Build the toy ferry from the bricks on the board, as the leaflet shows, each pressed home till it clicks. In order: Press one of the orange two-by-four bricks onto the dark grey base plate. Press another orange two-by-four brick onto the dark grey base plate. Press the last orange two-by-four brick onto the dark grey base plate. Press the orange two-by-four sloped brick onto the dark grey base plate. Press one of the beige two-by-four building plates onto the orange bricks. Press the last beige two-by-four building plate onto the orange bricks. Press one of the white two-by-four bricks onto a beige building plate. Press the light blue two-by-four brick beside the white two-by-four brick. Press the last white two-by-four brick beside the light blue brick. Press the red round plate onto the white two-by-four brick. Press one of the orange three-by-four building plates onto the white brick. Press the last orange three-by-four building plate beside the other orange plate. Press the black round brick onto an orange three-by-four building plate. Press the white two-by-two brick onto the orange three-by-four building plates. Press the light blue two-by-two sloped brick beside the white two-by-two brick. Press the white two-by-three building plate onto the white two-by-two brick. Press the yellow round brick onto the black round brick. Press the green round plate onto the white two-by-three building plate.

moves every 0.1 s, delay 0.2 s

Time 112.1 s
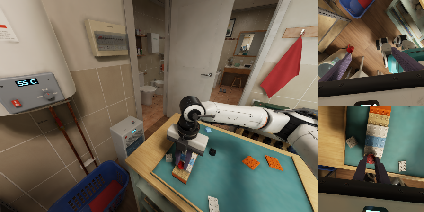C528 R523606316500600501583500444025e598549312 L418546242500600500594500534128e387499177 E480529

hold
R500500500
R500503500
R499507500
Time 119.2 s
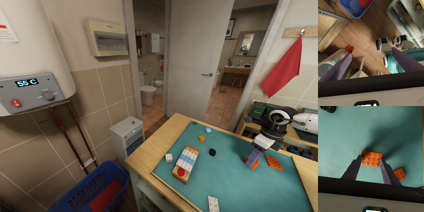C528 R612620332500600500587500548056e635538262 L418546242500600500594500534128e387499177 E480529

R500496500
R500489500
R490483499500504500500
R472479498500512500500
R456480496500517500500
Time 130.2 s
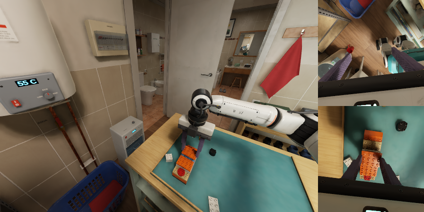C528 R536605334500600500583500444056e605548307 L418546242500600500594500534128e387499177 E480529

hold
R501504500
R501507501
R500507500
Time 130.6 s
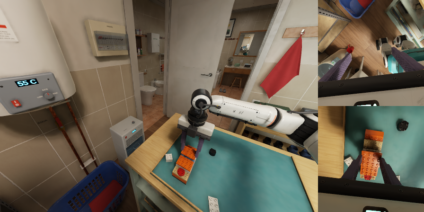C528 R536605334500600500583500444056e605548307 L418546242500600500594500534128e387499177 E480529

R499505500
R500503500
R500502500
R500504500
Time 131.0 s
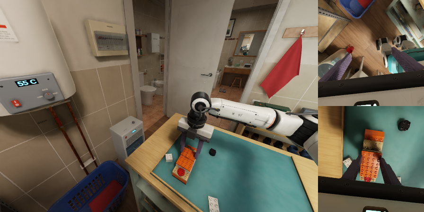C528 R536608334500600500583500444056e605549307 L418546242500600500594500534128e387499177 E480529

R500507500
R500512500
R500518500
R500520500
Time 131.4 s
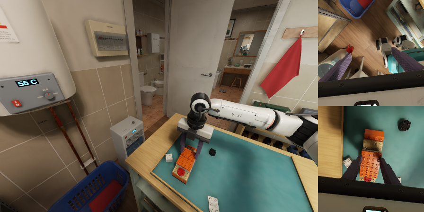C528 R536609335500600501583501444056e605550307 L418546242500600500594500534128e387500177 E480529

R500520500
hold
R500517500
R500510500
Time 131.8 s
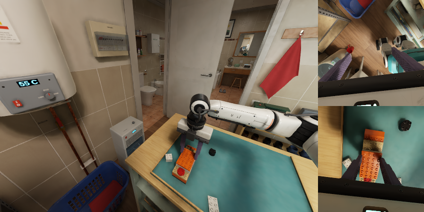C528 R536609335500600501583500444056e605550308 L418546242500600500594500534128e387500178 E480529

R500502500
R500500500
hold
hold
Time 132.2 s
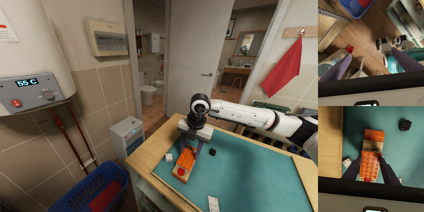C528 R535609334500600500583500444056e605550306 L418546242500600500594500534128e387499177 E480529

hold
R500500500500500500510
R500500500500500500506
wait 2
R500499500
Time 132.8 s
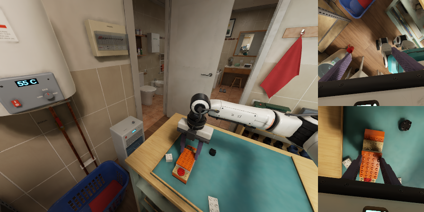C528 R535609334500600500583500444062e605550307 L418546242500600500594500534128e387499177 E480529

R500494500
R500489500
R500492499
R500497500
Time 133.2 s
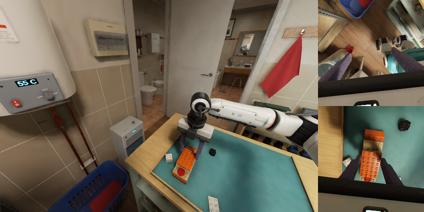C528 R536607334500600500583500444062e605549307 L418546242500600500594500534128e387499177 E480529

hold
hold
R517499505500501500480
R534498511500502500500
